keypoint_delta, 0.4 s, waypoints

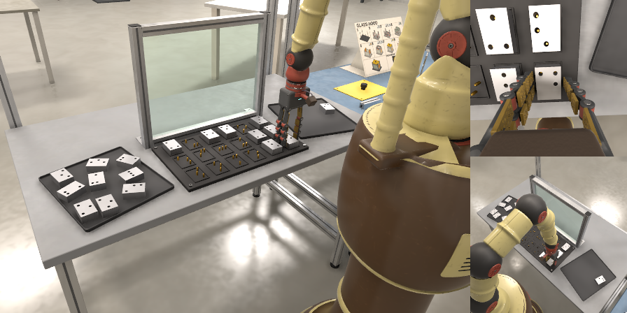R 207 605 1092, 0 100 1, 83 0 56, 52. Base. Camera 648, 2 54 84, 100 -4 0

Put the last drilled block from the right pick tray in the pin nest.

R523463536501501500502500499 B501500500
